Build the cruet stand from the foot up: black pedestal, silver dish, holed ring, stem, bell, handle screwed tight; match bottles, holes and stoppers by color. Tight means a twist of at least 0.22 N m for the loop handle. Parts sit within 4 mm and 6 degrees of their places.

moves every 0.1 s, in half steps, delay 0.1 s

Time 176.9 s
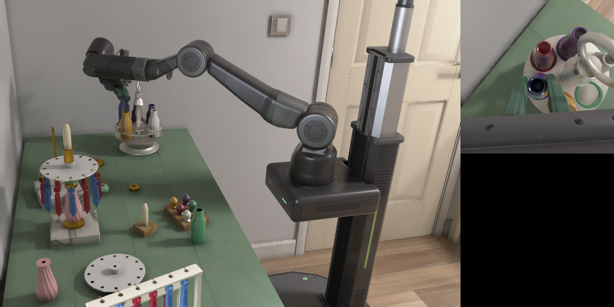C526 R413674711525587543587500451024e483613649

R504534499
R502526499
R502516499
R503508497
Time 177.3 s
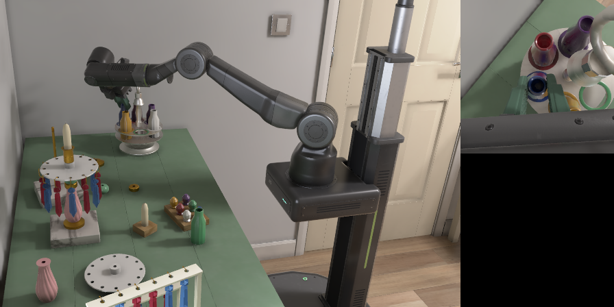C526 R413681711525587543587500451024e482614649

hold
hold
hold
R502502499500500500520
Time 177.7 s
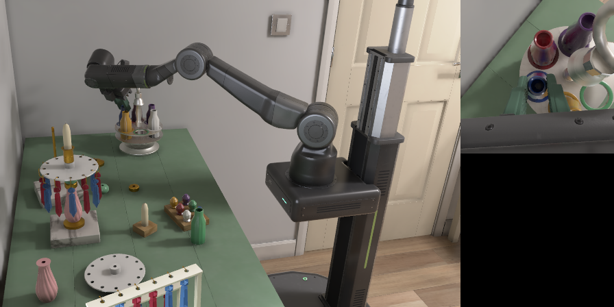C526 R414681711525587544587500451024e482614649

hold
hold
hold
hold
